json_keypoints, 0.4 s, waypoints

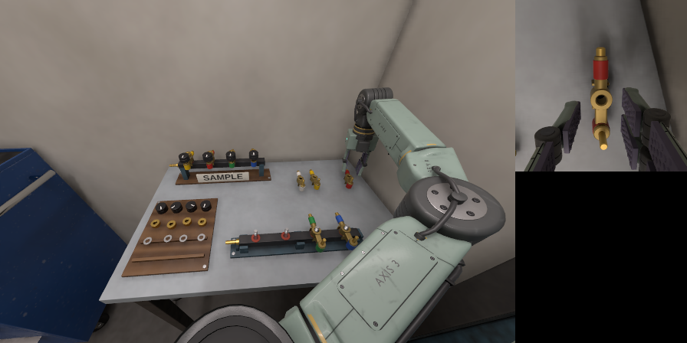R 613 -516 63, -5 -7 -100, -55 -83 9, 38. Base. Camera 237 -25 468, 73 -23 -64, -30 -95 0
{"arm": {"points": [618.5, -506.8, 182.3, 628.7, -491.6, 60.2, 597.2, -539.6, 65.2]}, "base": [0.0, 0.0, 0.000]}

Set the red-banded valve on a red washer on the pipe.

{"arm": {"points": [617.7, -510.4, 142.4, 628.0, -495.1, 20.3, 596.5, -543.1, 25.3]}, "base": [-0.1, 0.1, 0.000]}
